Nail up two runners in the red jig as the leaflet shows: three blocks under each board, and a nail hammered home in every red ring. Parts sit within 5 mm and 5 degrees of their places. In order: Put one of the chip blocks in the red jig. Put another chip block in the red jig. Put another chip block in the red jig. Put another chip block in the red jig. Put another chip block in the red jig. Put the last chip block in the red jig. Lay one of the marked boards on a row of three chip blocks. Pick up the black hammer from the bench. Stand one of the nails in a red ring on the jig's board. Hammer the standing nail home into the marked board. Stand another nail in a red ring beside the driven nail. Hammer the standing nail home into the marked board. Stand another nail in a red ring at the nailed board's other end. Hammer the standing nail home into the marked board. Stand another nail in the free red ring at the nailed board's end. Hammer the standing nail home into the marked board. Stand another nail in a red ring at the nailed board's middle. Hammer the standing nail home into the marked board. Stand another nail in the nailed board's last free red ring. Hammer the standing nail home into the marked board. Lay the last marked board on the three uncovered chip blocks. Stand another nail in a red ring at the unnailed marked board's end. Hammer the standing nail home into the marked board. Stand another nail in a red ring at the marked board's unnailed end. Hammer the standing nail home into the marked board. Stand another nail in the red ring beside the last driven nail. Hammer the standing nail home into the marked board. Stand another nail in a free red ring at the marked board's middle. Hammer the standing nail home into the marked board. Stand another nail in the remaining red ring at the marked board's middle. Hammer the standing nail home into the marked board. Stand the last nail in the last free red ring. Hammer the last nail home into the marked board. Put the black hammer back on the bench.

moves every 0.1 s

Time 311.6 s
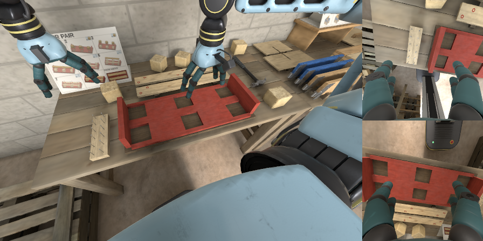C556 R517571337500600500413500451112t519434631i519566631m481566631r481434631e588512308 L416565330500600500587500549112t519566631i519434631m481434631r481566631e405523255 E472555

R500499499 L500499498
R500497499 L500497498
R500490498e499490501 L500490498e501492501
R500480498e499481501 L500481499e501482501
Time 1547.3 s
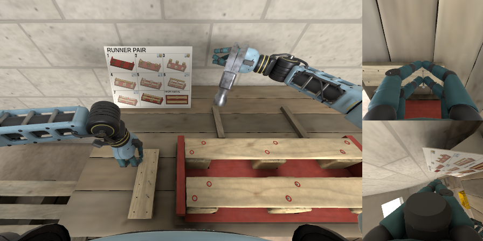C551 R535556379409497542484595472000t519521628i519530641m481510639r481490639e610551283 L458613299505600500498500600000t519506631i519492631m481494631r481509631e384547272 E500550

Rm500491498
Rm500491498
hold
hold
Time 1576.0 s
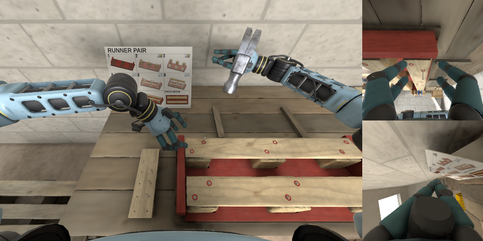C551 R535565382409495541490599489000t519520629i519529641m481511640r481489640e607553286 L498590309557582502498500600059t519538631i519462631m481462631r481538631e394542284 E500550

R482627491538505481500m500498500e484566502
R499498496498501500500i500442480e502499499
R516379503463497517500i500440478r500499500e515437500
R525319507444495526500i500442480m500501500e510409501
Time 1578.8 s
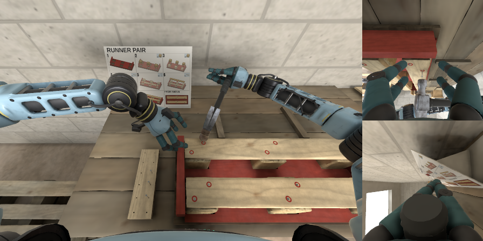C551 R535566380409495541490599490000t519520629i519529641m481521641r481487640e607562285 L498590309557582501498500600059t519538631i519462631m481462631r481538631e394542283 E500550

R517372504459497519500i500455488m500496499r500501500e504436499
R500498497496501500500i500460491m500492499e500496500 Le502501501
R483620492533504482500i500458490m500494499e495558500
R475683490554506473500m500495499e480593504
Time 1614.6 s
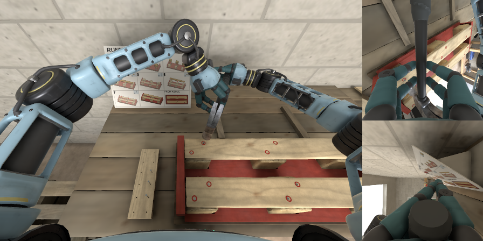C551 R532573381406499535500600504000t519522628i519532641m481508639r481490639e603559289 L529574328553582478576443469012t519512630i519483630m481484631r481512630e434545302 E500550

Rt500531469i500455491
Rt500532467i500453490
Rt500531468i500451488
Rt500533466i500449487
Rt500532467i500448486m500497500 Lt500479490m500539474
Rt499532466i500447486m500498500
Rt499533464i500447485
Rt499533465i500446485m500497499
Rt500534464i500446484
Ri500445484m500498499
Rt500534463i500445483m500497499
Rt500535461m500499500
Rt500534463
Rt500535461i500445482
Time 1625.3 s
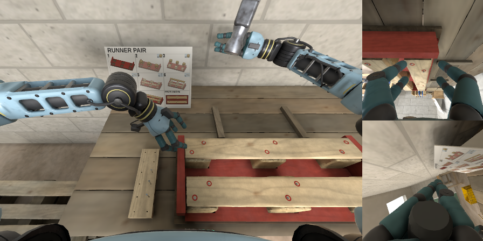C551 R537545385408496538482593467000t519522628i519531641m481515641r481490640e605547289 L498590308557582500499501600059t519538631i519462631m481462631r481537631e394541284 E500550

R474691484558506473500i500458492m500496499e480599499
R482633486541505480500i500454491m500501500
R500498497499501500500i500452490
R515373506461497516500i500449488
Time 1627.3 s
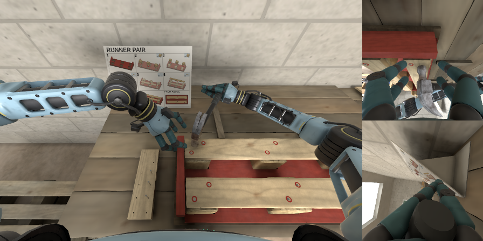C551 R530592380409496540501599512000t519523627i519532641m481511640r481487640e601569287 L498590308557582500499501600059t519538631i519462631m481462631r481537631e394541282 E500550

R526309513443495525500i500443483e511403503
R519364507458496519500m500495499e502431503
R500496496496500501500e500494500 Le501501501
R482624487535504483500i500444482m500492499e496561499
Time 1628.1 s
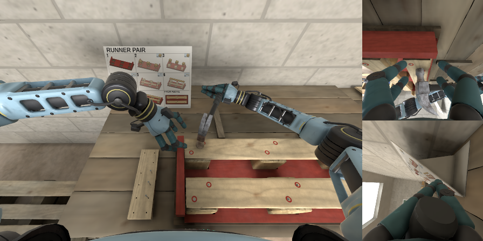C551 R529594380409496540502599515000t519522627i519532641m481511640r481486640e601569287 L498590308557582500499501600059t519538631i519462631m481462631r481537631e394542282 E500550

R526308513444495525500e511402503
R519364507458496519500i500448485
R500496496496500500500i500455489m500491499
R482624487535504482500i500452488m500490498
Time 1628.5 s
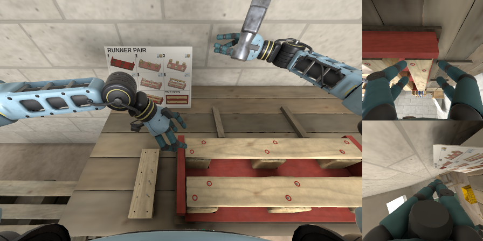C551 R536548384408496538483594470000t519522627i519532641m481513640r481490640e605547289 L498590308557582500499501600059t519538631i519462631m481462631r481537631e395542284 E500550

R473690484557506473500i500449486m500495499e480598500
R481632487541505481500i500446485m500498500
R499497497499501500500i500444484
R512420503474499510500i500443483
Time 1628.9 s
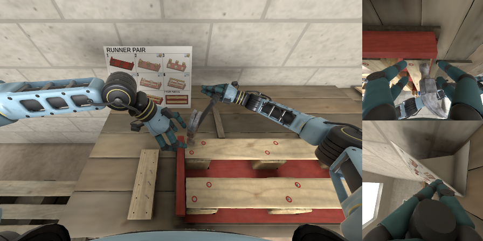C551 R529592380409496540501599511000t519523627i519533641m481510640r481486640e601569287 L498590308557582500499501600059t519538631i519462631m481462631r481537631e394542282 E500550

R515438504476499506500i500442482
R509488502486499501500m500496499
R504510502m500494499
R500507501m500495499
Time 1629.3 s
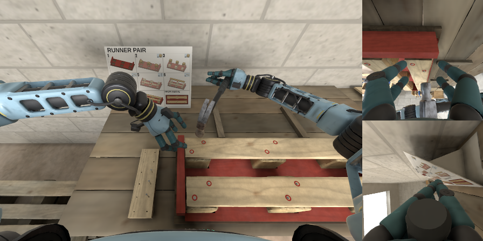C551 R534579382408500540497600493000t519523627i519532641m481521641r481490640e604561288 L498590308557582500499501600059t519538631i519462631m481462631r481537631e394542283 E500550

hold
R499496497495500501500m500486497
R500496497493500501500m500485497
R500498498492500502500m500485497
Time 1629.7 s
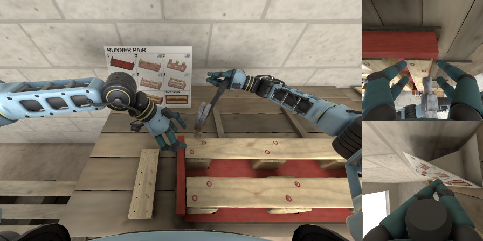C551 R534579382408500540497600493000t519523627i519532641m481515640r481490640e604561288 L498590308557582500499501600059t519538631i519462631m481462631r481537631e394542283 E500550

Rm500485496
R499498499493500502500m500485496
Rm500487497
Rm500490498
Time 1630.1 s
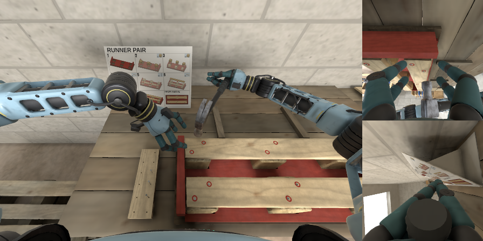C551 R534579382408501540497599490000t519523627i519532641m481509638r481490640e604561288 L498590308557582500499501600059t519538631i519462631m481462631r481537631e394542283 E500550

R499498498
R499490498495500502500
R498474499496500505500e501493500
R503430502485499512500e503472501
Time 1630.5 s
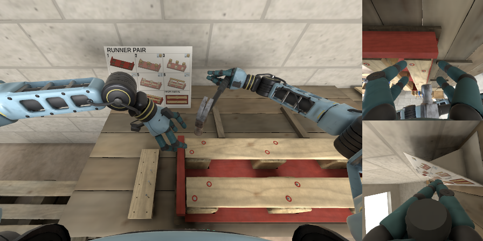C551 R533576382408499540495599491000t519523627i519532641m481510639r481490640e604560287 L498590308557582500499501600059t519538631i519462631m481462631r481537631e394542283 E500550

R513372508463497521500e497440506
R512396506466497517500m500490498e497450504
R497506496497500500500e498503502 Le501502501
R481627488534504483500m500490498e493564501
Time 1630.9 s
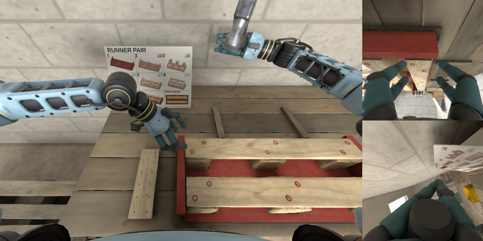C551 R536548384408495538482593467000t519523627i519532641m481504638r481490640e605548289 L498590308557582500499501600059t519538631i519462631m481462631r481537631e395542284 E500550

R474693485556506473500m500500501e476599503
R482635487540505481500m500503501e479570501
R499499497498501500500m500501500e502498500
R515373506460497517500m500504501e521434499
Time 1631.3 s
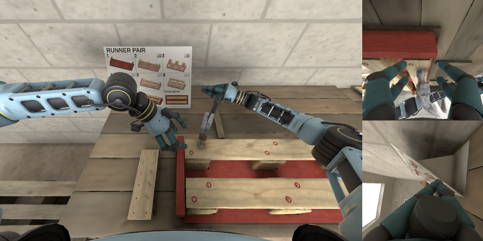C551 R530592380408496540499600509000t519523627i519532641m481506639r481487640e600570287 L498590308557582500499501600059t519538631i519462631m481462631r481537631e394542282 E500550

R526309511442496526500e515404501 Le500498500
R518365506456497519500i500456490m500495499e505433500
R500498496495500500500i500457491m500490498e500497500 Le502497501
R482626489535504482500i500455489m500492498e494562500
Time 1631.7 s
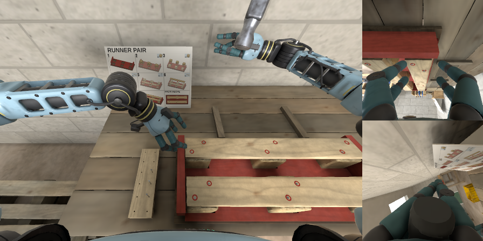C551 R536548384408495538481592466000t519523627i519533641m481513640r481490640e605548289 L498590308557582500499500600059t519538631i519462631m481462631r481537631e395541284 E500550

R474692486558506473500i500451489e476600502
R482633487542505481500i500448487m500499500e480569500
R499498496499502500500i500446486m500500501e503499499
R516372506461498516500i500443484e522433498
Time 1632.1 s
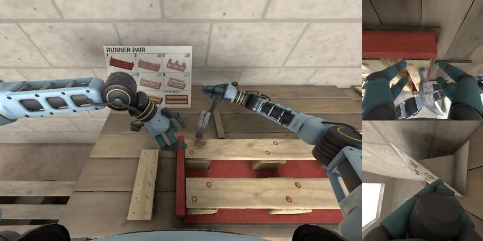C551 R530592380408495540499600509000t519524627i519533641m481510640r481488640e600570287 L498590308557582500499501600059t519538631i519462631m481462631r481537631e394541282 E500550

R526308511442495525500i500442483e515405500
R518365506457496519500t499534462i500448486m500495499e504432501
R500497496495500500500i500451487m500492499e500496500 Le501501501
R482625489535504482500i500448486m500492499e494562500
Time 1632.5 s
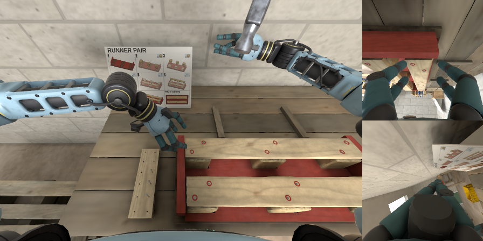C551 R536549384408495538482592467000t518523627i519532641m481515641r481490640e605548289 L498590308557582500499501600059t519538631i519462631m481462631r481537631e395541284 E500550

R474691485557506473500i500445484e476599503
R481632487541505481500i500443483e480571500
R499497496499501500500t500533462i500443482m500499500e503499498
R516372506461497517500i500442482m500499500e521434498
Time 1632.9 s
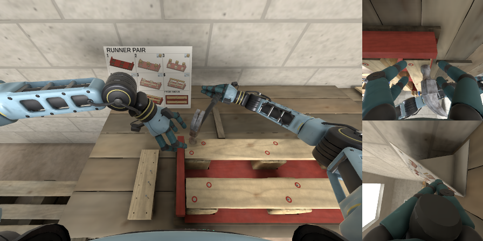C551 R530592380408496540499600509000t518523627i519532641m481512640r481487640e601570287 L498590308557582500499501600059t519538631i519462631m481462631r481537631e394541282 E500550

R526309511442495526500m500498499e514404503
R519365506457496520500i500452488m500489499e504431501
R500497496495500500500i500463494m500490499e500496500 Le501501501
R482625488535504482500i500461493m500491498e494563501
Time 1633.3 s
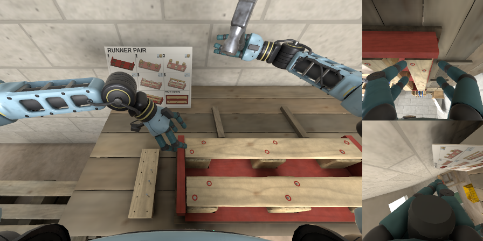C551 R536549384408495538481592467000t518523627i519533641m481514640r481490640e606548289 L498590308557582500499501600059t519538631i519462631m481462631r481537631e395542284 E500550

R473691485557505473500i500457492e476599502
R482632487541504481500t501532462i500453491m500498499e479570501
R499498497499501500500i500451490e502499498
R516372506461498517500i500448488e521434499
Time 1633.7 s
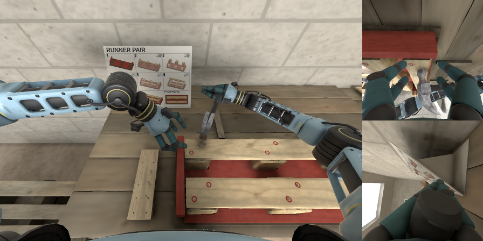C551 R530592380408496539499600509000t519524626i519535641m481510639r481488640e600570287 L498590308557582500499501600059t519538631i519462631m481462631r481537631e394542282 E500550

R526308511442496526500i500446487e515402501
R518365506458497519500t500533462i500453490m500497500e505432501
R500497497496500500500i500467496e500497500 Le501502501
R482625488535504482500i500464495m500495500e494564501
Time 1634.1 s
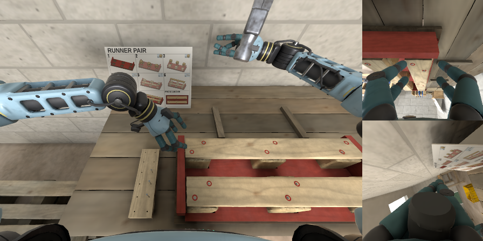C551 R536549384408495538482592467000t519524626i519535641m481513640r481490640e606548289 L498590308557582500499501600059t519538631i519462631m481462631r481537631e395542284 E500550

R473691485557506473500i500460494m500496500e476599503
R481631487541505481500i500455493m500498500e480570500
R499497496499501500500i500453492e502498500
R517372506461498517500i500449490m500499500e521433500
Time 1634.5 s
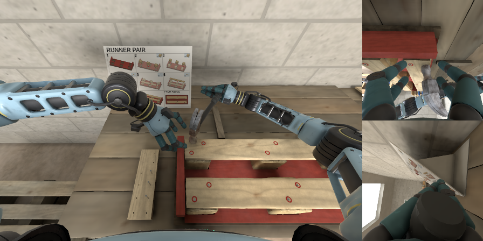C551 R529592380408496540499600509000t519525625i519537641m481511640r481487640e601570287 L498590308557582500499501600059t519538631i519462631m481462631r481537631e394542282 E500550

R527308511442495526500i500447489m500499500e515403501
R519364506457496520500i500446487e504431502
R500497496496500500500i500444485e500497501 Le501502501
R481625489535504482500i500442484m500489498e493562502
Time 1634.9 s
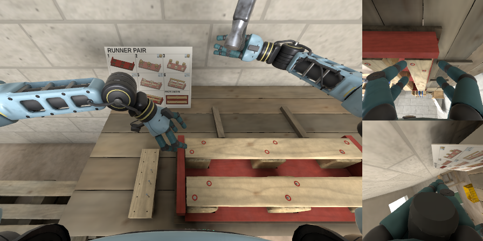C551 R536549384408495538481592466000t519524626i519534641m481513640r481490640e606548289 L498590308557582500499501600059t519538631i519462631m481462631r481537631e395542284 E500550

R473690485557505473500i500441483m500495499e476599502
R482631487541504481500i500441482m500499500e479572500
R500497496499501501500m500499500e502501499
R512419503473499510500e518453498
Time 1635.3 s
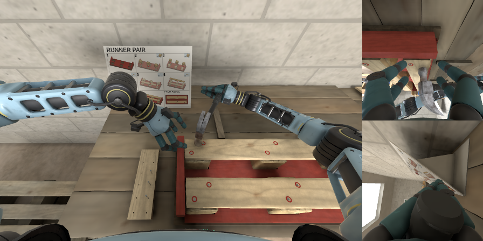C551 R530593380408496540499600509000t519523627i519533641m481510640r481488640e601570287 L498590308557582500499501600059t519538631i519462631m481462631r481537631e394542282 E500550

R514438504475499507500e512460501
R508488502485499501500m500497500e500486503
R504511502m500495499e496501503
Re497502502
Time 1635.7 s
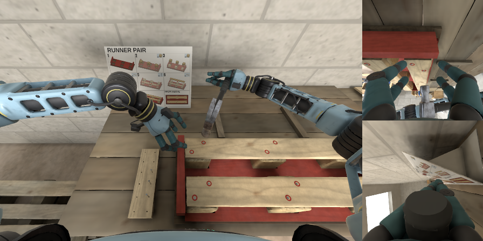C551 R534579382408499539495599490000t519523627i519532641m481520641r481490640e604562288 L498590308557582500499501600059t519538631i519462631m481462631r481537631e394542283 E500550

R499499499e498499503
Rm500487498e499496502
Rm500486497
Rm500486497
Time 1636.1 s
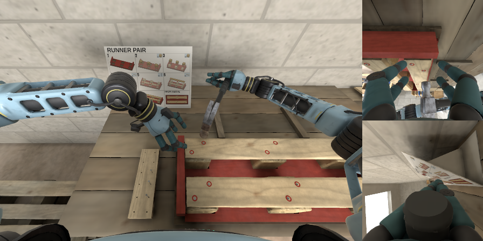C551 R534580382408499539495599491000t519523627i519532641m481517641r481490640e604562288 L498590308557582500499501600059t519538631i519462631m481462631r481537631e394542283 E500550

Rm500487497
R498489497495500502500
R496473494496500505500
R500430496485500511500m500493499e509473496
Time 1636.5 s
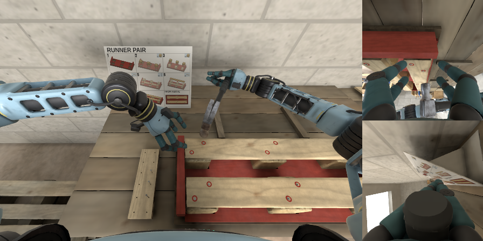C551 R533577381408498539494599491000t519523627i519532641m481511639r481490640e605561287 L498590308557582500499501600059t519538631i519462631m481462631r481537631e394542283 E500550

R511373503464498519500e504439499
R511399503468498516500e502449501
R498506495498500500500m500489498e498502501 Le501501500
R482625488533503483500m500488497e491562503
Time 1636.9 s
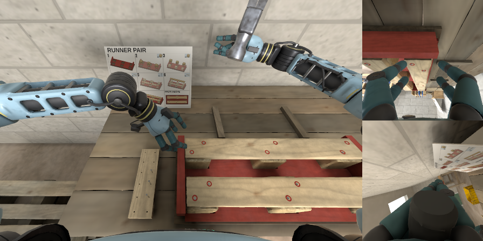C551 R536549382408494539481593469000t519523627i519533641m481507639r481490640e607548287 L498589308557582500499501600059t519538631i519462631m481462631r481537631e395542284 E500550

R474688487554505473500t499533462m500498500e473597506
R482631489539504481500m500503501e477569502
R499500497498501500500m500503501e502500498
R515376504461498516500t500533462m500503500e523434497
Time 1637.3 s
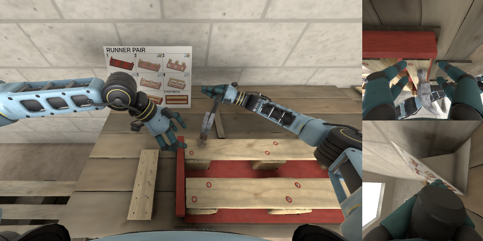C551 R529592379408495539499600510000t518523627i519533641m481508639r481488640e601570286 L498590308557582500499501600059t519538631i519462631m481462631r481537631e394542282 E500550

R524313509443496525500m500503500e518406499
R517368504458497519500i500455490e507433500
R500498496495500500500i500463494m500495499e500497500 Le501501501
R483623490534504483500i500460493m500496500e492560502
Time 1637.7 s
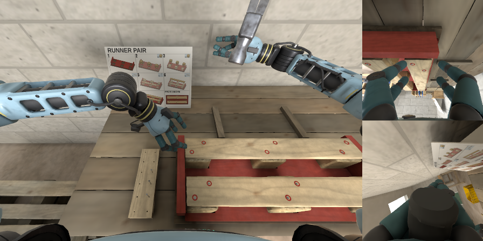C551 R535550382408495539481593468000t518524626i519534641m481513640r481490640e607549287 L498590308557582500499501600059t519538631i519462631m481462631r481537631e395542284 E500550

R475687487556506474500i500456492m500497500e474597505
R482629489540505481500i500452491e478569503
R499499496499501500500i500449489m500497499e502500498
R516376504462497516500i500446488m500498499e522435497
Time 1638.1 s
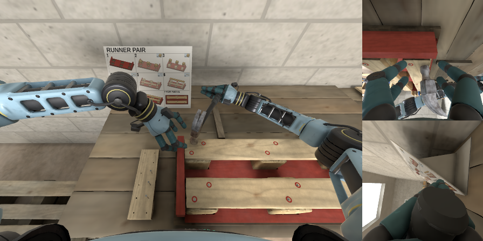C551 R529592379409495540498600510000t518525626i519536641m481511640r481488640e602570286 L498590308557582500499501600059t519538631i519462631m481462631r481537631e394542282 E500550

R525314509443495525500i500444486e517403499
R517369505458497519500i500443484m500492499e507435501
R500497497496500500500i500442483m500487498e500499499
R482622489534503483500i500442483m500490499e491562503
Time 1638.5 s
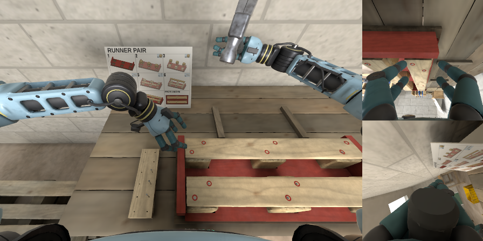C551 R535550382408495539481593468000t518523627i519533641m481512640r481490640e607549287 L498590308557582500499501600059t519538631i519462631m481462631r481537631e395542284 E500550

R475686487556505474500t501533462i500441482m500497500e474596503
R483629488540504482500m500501500e478568502
R499498497499502500500m500502500e503500497
R514375505462498516500m500500499e522434498
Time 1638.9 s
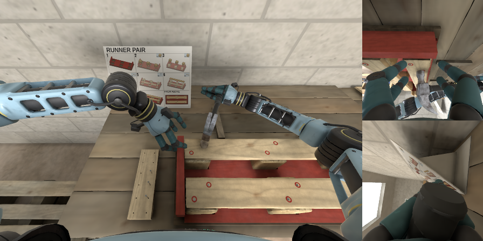C551 R529592378408495539498600509000t519523627i519533641m481510640r481488640e601570286 L498590308557582500499501600059t519538631i519462631m481462631r481537631e394542282 E500550

R524313509444496525500e518403498
R517369505458497519500i500447485m500494499 Le500497500
R500497496495501500500i500457491m500487498
R483622489534504482500i500455490m500493500
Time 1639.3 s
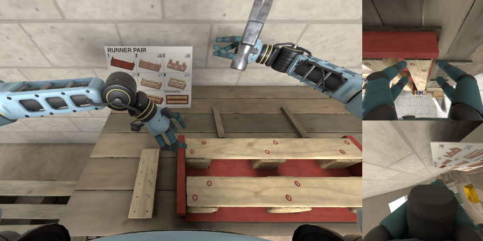C551 R535550382408494539481593468000t519524626i519534641m481511639r481490640e607548287 L498590308557582500499500600059t519538631i519462631m481462631r481537631e395541284 E500550

R475686487556505473500i500450489m500498500e474599504
R483628489540504481500t500532463i500447487m500502501e478570502
R499497497499501501500i500445486m500500499e501500500
R515375504462498517500i500442484e523434496
